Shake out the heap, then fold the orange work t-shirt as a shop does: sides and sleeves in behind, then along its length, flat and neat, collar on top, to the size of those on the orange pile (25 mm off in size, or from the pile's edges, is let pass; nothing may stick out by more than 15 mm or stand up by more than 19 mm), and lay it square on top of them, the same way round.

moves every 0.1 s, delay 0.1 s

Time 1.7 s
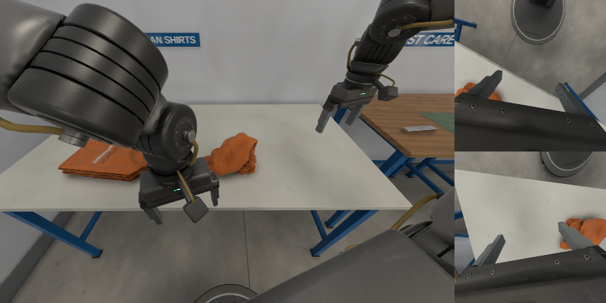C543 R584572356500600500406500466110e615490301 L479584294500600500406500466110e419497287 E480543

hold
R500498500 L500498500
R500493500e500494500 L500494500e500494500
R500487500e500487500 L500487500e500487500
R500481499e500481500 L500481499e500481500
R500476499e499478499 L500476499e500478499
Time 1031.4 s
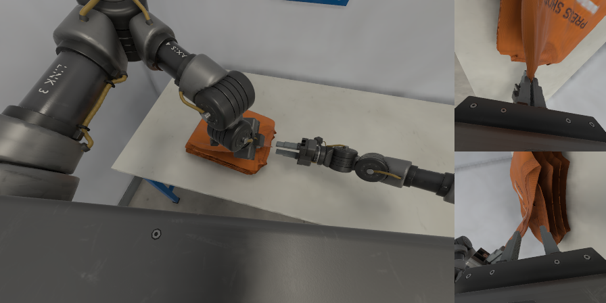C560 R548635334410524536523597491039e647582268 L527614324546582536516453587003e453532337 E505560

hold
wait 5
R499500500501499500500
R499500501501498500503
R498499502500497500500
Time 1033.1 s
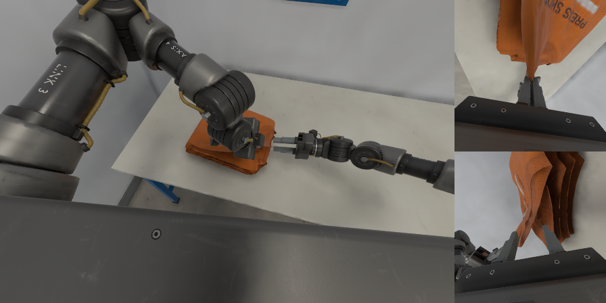C560 R545633337406524523523597495049e644581276 L527614325546582536516453587003e453532337 E505560

R496498503500495500503
R495498502500494500500
R494499502500494500500
R495499502500494500500
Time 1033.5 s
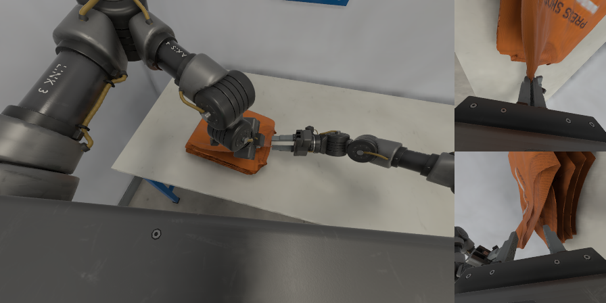C560 R544633338404524515524597497052e642581280 L527614325546582536516453587003e453532337 E505560

R495499502500494500505
R494499501500495500500
R494499501500495500500
R494499501
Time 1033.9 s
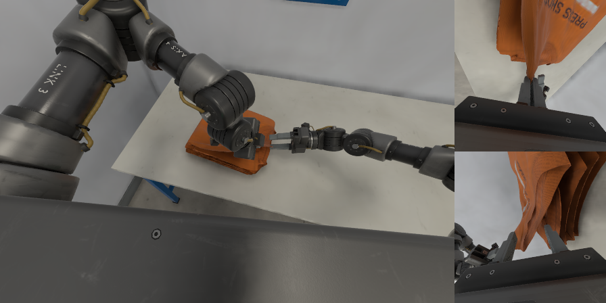C560 R541632338403524508524597498057e640581284 L527614325546582536516453587003e453532337 E505560

R494500501
R494500501
R494500501
R494499501
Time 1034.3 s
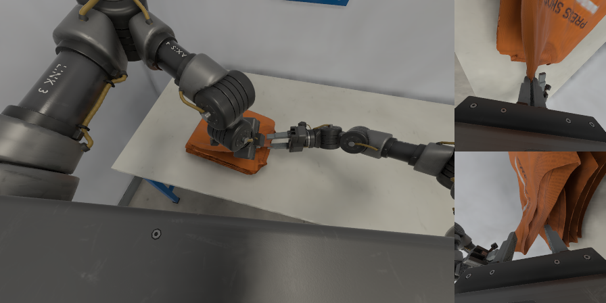C560 R539632339403524507524597499057e638581286 L527614325546582536516453587003e453532337 E505560

R494500501
R493500501
R493500501
R494499501
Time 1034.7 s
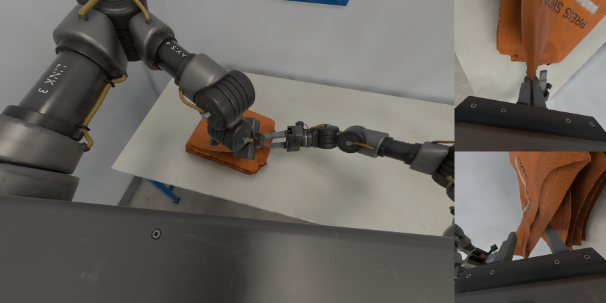C560 R536632339403524507524597499057e637582287 L527614325546582536516453587003e453532337 E505560

R494499501
R494500501
R494500501
R494500500
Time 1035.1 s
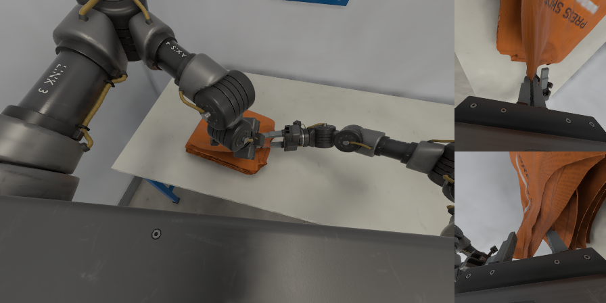C560 R534632340403524507524597499057e636583288 L527614325546582536516453587003e453532337 E505560

R494500500
R494500500
R494499500e497498505
R494499500
